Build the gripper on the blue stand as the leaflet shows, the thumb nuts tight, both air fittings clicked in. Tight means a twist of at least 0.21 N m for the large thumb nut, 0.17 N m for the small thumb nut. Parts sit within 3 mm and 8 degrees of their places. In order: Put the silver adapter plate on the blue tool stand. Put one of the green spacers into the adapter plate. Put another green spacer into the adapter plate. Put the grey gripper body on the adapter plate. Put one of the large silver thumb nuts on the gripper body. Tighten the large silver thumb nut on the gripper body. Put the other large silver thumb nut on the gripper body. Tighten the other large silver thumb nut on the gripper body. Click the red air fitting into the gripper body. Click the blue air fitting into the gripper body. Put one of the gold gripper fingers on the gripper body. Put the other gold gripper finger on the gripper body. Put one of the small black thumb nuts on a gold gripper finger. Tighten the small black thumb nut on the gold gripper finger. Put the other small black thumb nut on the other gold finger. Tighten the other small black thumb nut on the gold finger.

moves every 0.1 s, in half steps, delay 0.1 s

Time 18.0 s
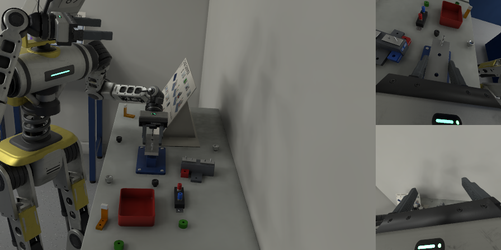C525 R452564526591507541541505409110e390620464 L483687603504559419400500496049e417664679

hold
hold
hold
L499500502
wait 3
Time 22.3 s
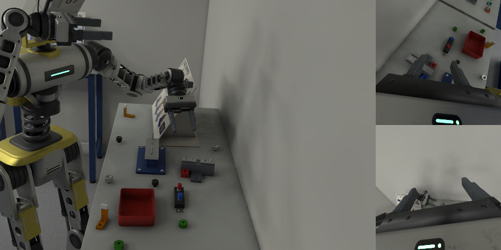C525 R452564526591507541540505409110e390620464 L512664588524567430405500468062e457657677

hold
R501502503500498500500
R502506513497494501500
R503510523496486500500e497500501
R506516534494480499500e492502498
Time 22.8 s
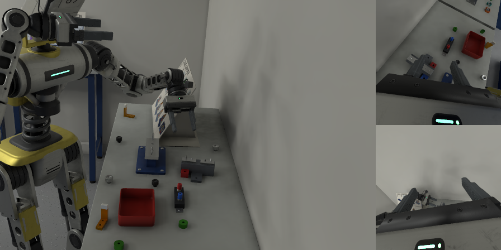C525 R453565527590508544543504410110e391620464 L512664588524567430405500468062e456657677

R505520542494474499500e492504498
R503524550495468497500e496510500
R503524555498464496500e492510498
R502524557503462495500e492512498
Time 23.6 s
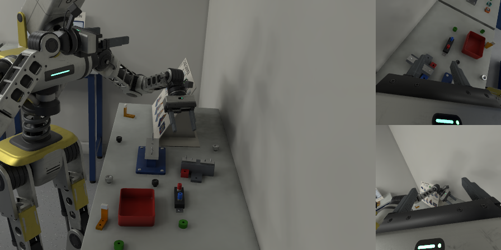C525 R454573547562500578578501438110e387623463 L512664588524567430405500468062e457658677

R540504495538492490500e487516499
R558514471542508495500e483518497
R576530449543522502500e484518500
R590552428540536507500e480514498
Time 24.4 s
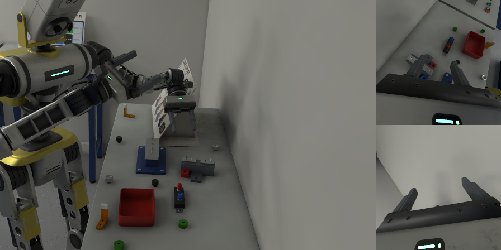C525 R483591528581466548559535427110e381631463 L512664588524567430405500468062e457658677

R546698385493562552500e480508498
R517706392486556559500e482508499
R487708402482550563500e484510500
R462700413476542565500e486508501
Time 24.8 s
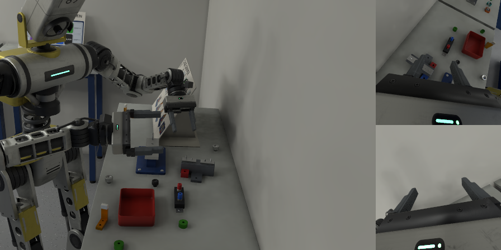C525 R493632504600500507506544410110e377633463 L512664588524567430405500468062e457658677

R444682426477534563500e488506500
R431660439479526560500e488506500
R426634452482520554500
R432606463485514547500
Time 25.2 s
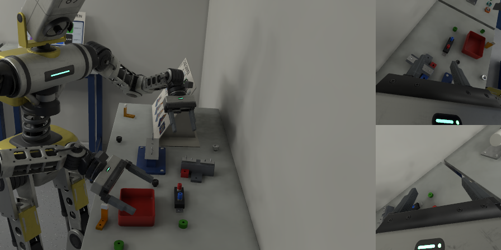C525 R480675487585546475464518409110e373635463 L512664588524567430405500468062e457658677

R443578474488510537500
R459552483491506527500
R477528491495502516500
R490510497
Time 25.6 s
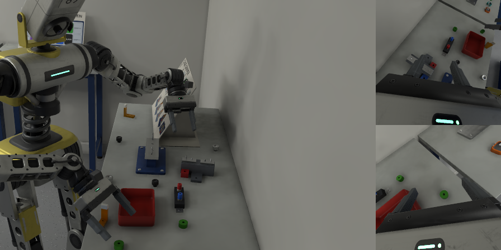C525 R469690482570563466456500410110e373635463 L512664588524567430405500468062e457658677

hold
hold
hold
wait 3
R503506499500500500484
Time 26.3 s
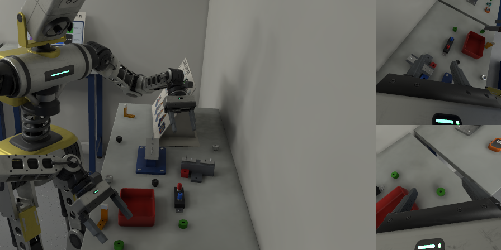C525 R469691481569564466456500410110e372635463 L512664588524567430405500468062e457658677

R505512499500500500460
R508518498500500500469
R507522500500500500478
R505530499
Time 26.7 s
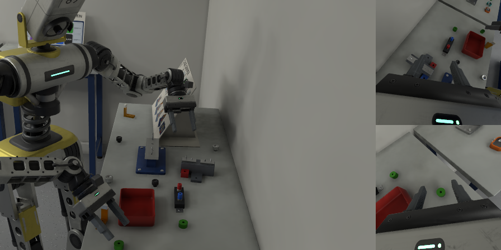C525 R470693481569564466456500410063e373636463 L512664588524567430405500468062e457658677

R505534499
R504532498
R500530500
R500526500
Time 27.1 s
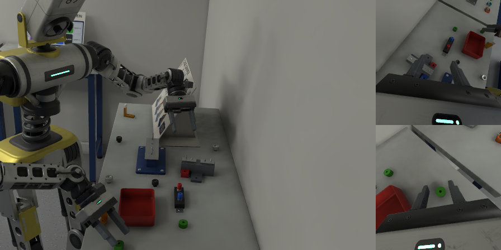C525 R471699481569564466456500410048e375640465 L512664588524567430405500468062e457658677

R500522500
hold
hold
R500500500
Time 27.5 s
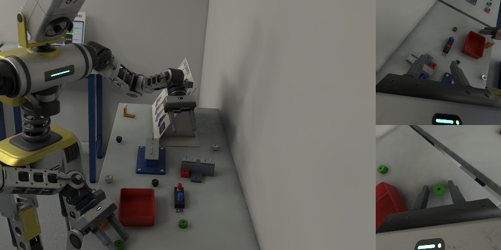C525 R471704481569564466456500410048e375642466 L512664588524567430405500468062e457658677

R500500500500500500460
R500500500500500500460
R500500500500500500460
R500500500500500500490
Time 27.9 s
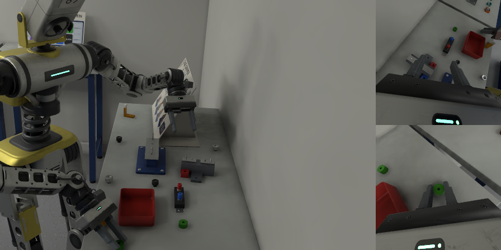C525 R471704481569564466456500410026e375642466 L512664588524567430405500468062e457658677

R500500500500500500490
R500500500500500500490
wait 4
R501476503
R502450508500496500500
R505426524500488500500
R505416542500480500500
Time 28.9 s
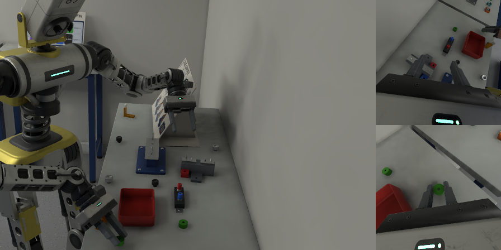C525 R471699482569564467457500410026e375640465 L512664588524567430405500468062e457658677

R509416561500474500500
R512426574500472500500
R514446591500470500500
R516466604500468500500
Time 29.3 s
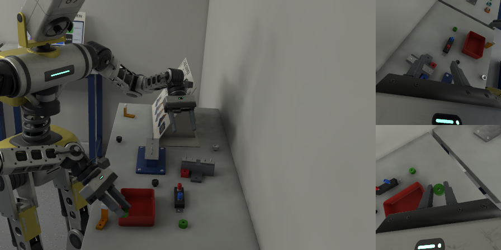C525 R473682494574564479473500404026e376632462 L512664588524567430405500468062e457658677

R517484610500470500500
R516494611500472500500
R515498613501474498500
R514500612501474498500
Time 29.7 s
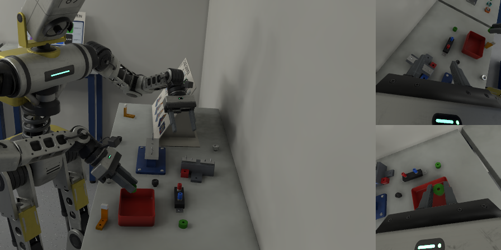C525 R477677519577564497497500400026e390633467 L512664588524567430405500468062e457658677

R515502610500474500500
R515502610502472501500
R515500610502472501500
R515498610500474500500
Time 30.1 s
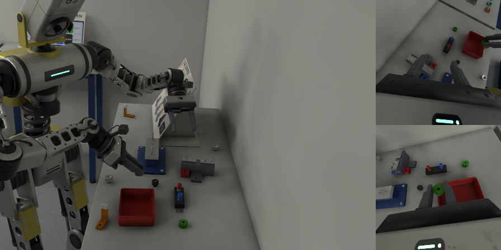C525 R480677543576564513517500401026e404636475 L512664588524567430405500468062e457658677

R514500612500474500500
R512500611500474500500
R513500609500472500500
R513498609500474500500
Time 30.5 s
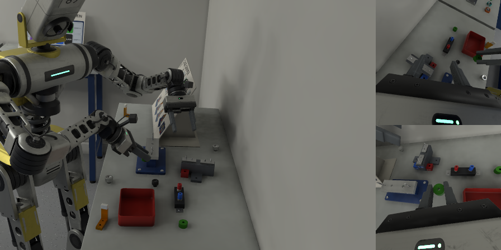C525 R482677567572564527535500406026e418637487 L512664588524567430405500468062e457658677

R511498605500474500500
R508500597500476500500
R508508567500484500500
R504516537501492498500
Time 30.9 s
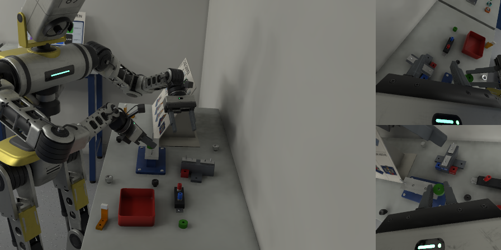C525 R485677587567564538550500414026e425636497 L512664588524567430405500468062e457658677

R501512514503496499500
hold
R500500500
hold
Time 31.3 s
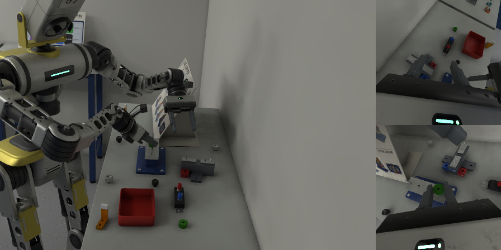C525 R485679591565563542554500416026e427637500 L512664588524567430405500468062e457658677

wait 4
R500502500
R501506498
R501510498
R501510498
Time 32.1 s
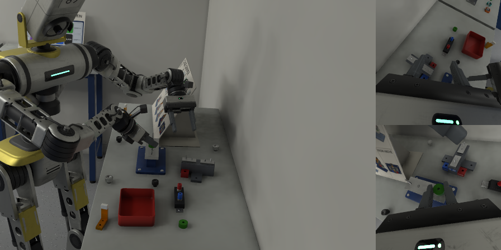C525 R485680591565563542554500416026e427637500 L512664588524567430405500468062e457658677

R500510500
R500512500
R500512500
R500510500
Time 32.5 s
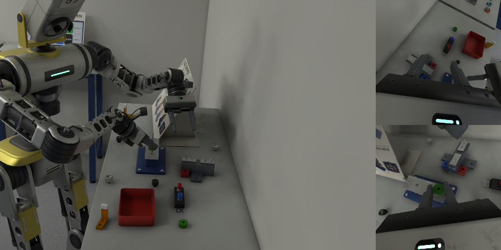C525 R485683591565564542554500416026e426639501 L512664588524567430405500468062e457658677

R500510500
R500510500
R500510500
R500510500
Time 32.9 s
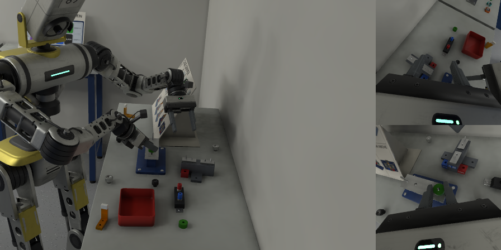C525 R485685591565563542554500416026e426640501 L512664588524567430405500468062e457658677

R500510500
R500512500
R498512499
R500510500
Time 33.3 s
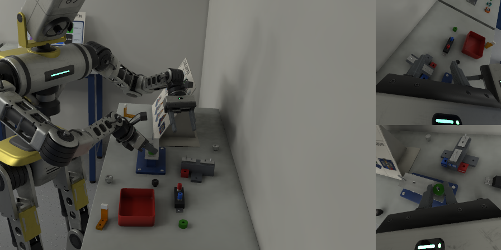C525 R485687591565563542554500416026e425641501 L512664588524567430405500468062e457658677

R500508500
R500504500
hold
hold
R500502500499500502512
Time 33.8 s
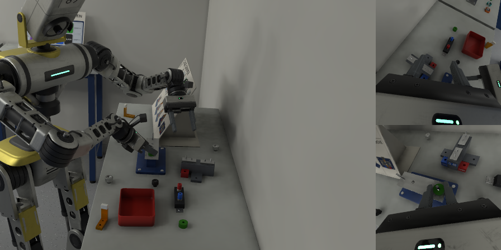C525 R485688591565563542554500416026e425642501 L512664588524567430405500468062e457658677

hold
R500500500
hold
hold
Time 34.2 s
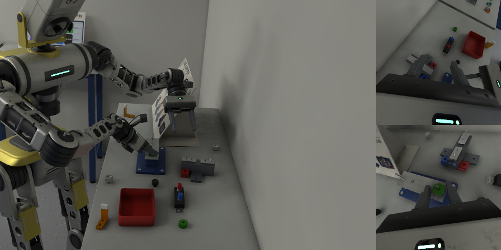C525 R485688591565564541554500416038e425642501 L512664588524567430405500468062e457658677

hold
R500476500 L502480508500496500500
R499452495500502500500 L506458517500494500500
R491442467499512502500e496474475 L510434527500492500500
R482444439500522504500e485478459 L511418532500490500500
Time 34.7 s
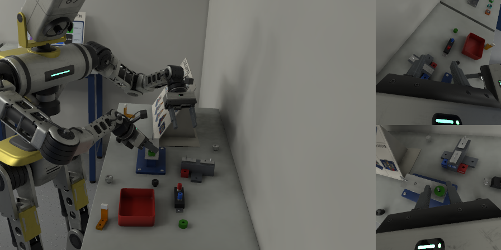C525 R485683591565564541553500415038e426639501 L512660590526567430406500466062e457656678

R476452414500530507500e475482448 L511408537500488500500
R473462403500534507503 L512408539500488500500
R471468398500538507500 L513410538500488500500
R471468395501538510500 L510418534500488500500
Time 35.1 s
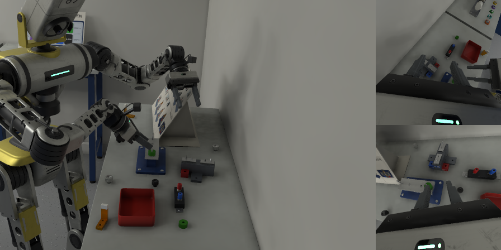C525 R480673575569567528536502407041e421635490 L515641598531567433409500458062e463649680

R469470394501538510500 L508438526500490500500
R468470396499538509500 L506458517
R468470396499538509500 L505478507500498500500
R468468396499538509500
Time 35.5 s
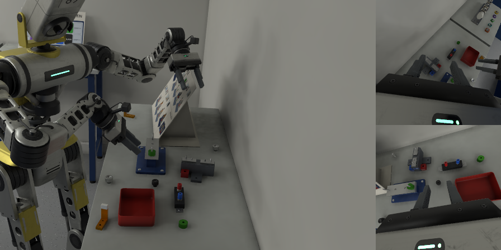C525 R474666553570571509509504400041e413630479 L517627604536567435412500452062e467641681

R466468395499538509500
R466468395501538510503
R466470395501540510500
R466470395499540509500
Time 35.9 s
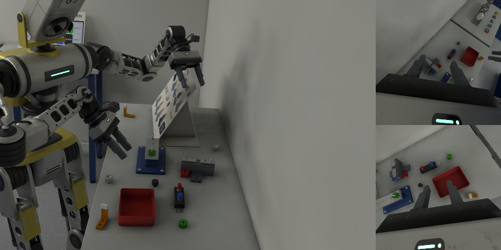C525 R466658528564576489478505403044e399623468 L517626604536567435413500452062e467640682

R465468397499538509500
R464468398499536509500
R467470402499536509500
R469472410499534509500
